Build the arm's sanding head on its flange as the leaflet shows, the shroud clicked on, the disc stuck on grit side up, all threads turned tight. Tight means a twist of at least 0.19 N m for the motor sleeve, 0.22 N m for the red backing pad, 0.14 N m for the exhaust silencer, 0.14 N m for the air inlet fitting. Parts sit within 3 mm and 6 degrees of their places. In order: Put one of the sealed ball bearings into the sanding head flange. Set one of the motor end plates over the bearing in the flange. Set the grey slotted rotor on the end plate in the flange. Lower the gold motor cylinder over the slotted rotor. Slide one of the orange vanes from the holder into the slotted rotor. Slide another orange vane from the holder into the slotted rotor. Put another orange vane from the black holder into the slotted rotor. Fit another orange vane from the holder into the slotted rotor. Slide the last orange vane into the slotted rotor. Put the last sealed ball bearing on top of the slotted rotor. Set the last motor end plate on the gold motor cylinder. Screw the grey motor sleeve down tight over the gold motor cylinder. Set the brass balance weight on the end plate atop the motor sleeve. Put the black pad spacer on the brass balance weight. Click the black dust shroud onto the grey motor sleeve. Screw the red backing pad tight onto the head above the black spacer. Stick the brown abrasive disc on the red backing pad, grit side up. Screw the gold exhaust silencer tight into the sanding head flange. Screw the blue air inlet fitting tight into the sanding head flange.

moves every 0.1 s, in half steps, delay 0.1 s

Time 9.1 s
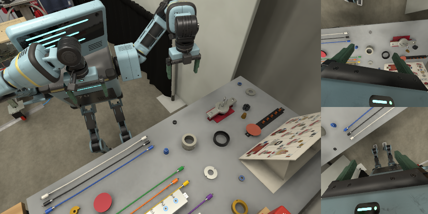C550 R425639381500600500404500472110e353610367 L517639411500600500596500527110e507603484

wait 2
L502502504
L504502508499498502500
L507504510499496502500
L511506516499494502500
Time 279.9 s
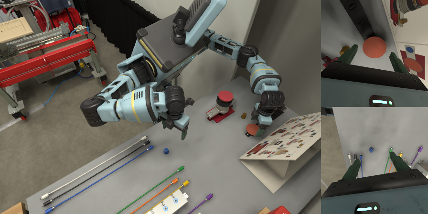C550 R507679363500600500579500438086e432642366 L612712387499600500489500401093e610658465

hold
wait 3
L498498500
hold
hold
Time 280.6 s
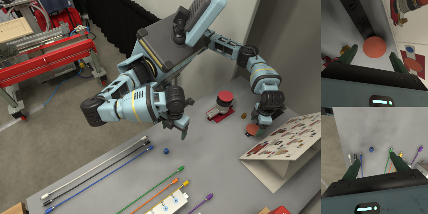C550 R507679363500600500579500438086e432642366 L612711387499600500489500401093e610658465

hold
L502514500
L502526500
L500528500
L500520500
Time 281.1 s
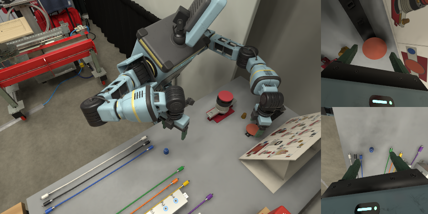C550 R507679363500600500579500438086e432642366 L612714387499600500489500401093e610659465

L500512500
hold
hold
L500500500502500500460
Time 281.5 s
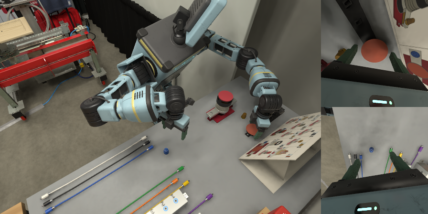C550 R507679363500600500579500438086e432642366 L612717387499600500489500401093e610661465

L500500500502500500460
L500498500500500500460
L500498500500500500460
L500500500500500500490
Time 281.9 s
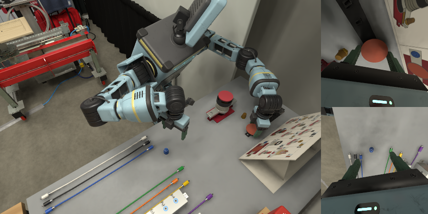C550 R507679363500600500579500438086e432642366 L612717387499600500489500401073e610661464

L500500500500500500490
L500500500500500500490
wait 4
L493474507
L484446515
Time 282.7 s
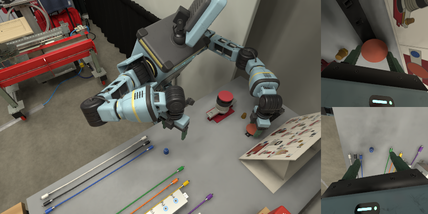C550 R507679363500600500579500438086e432642366 L612717387499600500489500401073e610661464

L470430527e522454525
Re502506498 L457426539500500500500
L456422543
L454422543
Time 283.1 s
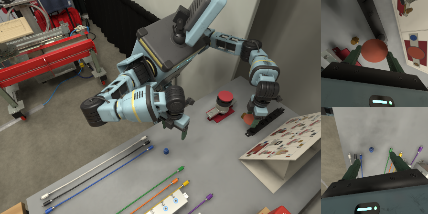C550 R507679363500600500579500438086e432642366 L606703393500600500489500401073e615652470

L452418544e512450528
L449424548
L441444554
L434466561
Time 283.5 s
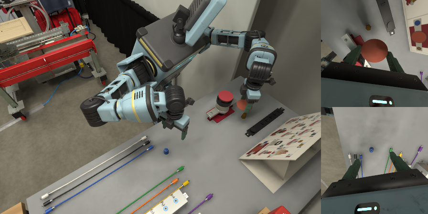C550 R507679363500600500579500438086e432642366 L596685403500600499489500401073e619642476

L431476565e512480526
L433484563e507482519
L449500548e506492513
L470512527e505500507
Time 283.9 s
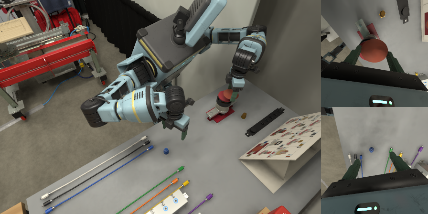C550 R507679363500600500579500438086e432643366 L580679418501600500489500401073e621638482

L486514512
L495508505
hold
hold
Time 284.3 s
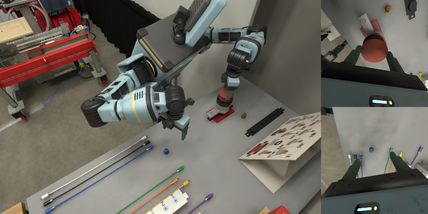C550 R507679363500600500579500438086e432642366 L577681421500600500489500401073e622638483

hold
L500510498
L500518498
L500518500
L500512500
